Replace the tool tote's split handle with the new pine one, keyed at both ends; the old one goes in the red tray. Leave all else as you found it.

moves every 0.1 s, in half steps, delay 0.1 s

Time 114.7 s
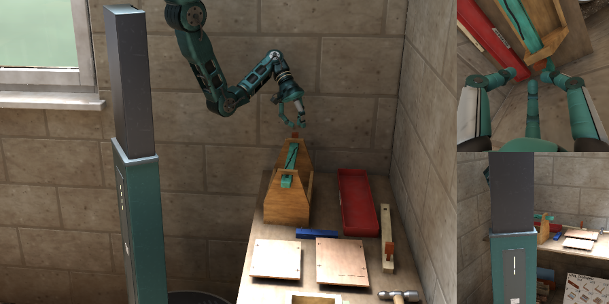C523 R560667720528596494472514595028t500459653i521512652m498501653e491643705

Rt500512500
Rt500510500m484509500
Rm481511500
R497508499500498500500
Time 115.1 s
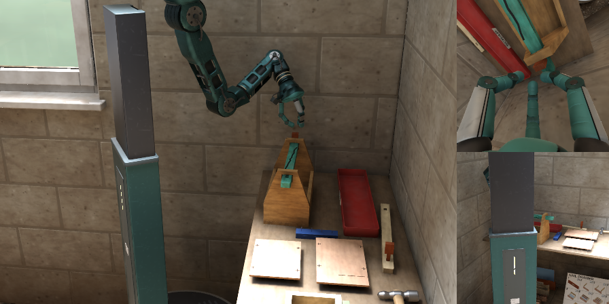C523 R560667720528596494473514595022t500475653i521512652m492504653e491643705

R492518495500496500500
R489530493499494503500
R486538492499494503500
R489540493499496503500
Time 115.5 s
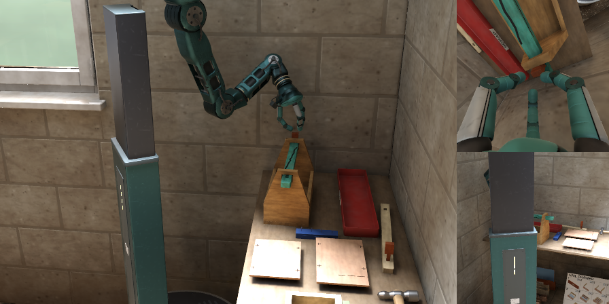C523 R559671719528596495470514594031t500476653i521512652m480512653e489644703

R493536497
R500526500
R500518500
hold
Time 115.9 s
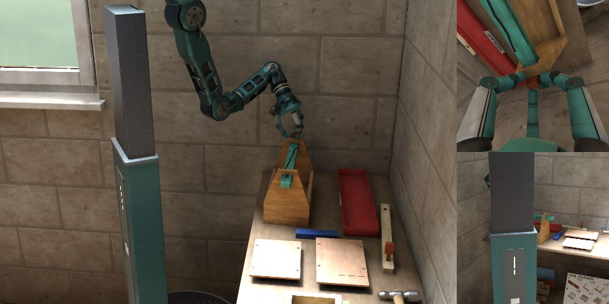C523 R558678719527596495468514594031t500476653i520512652m479512653e486645701

hold
Rt500502500i500500501m502499500
Rt500505500i497498501m505497500
Rt500505500
Rt500506500i496498500m505497500
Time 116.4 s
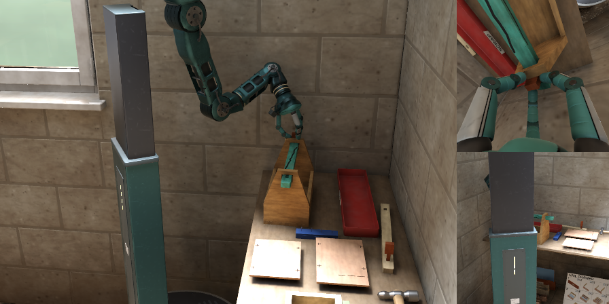C523 R558678719527596495468514594027t500478653i519511653m482511653e486645701

Rt500506499i495497499m505497499
Rt500506499i494497499m505497499
Rt500507499m505497500
Ri498499499m501500500
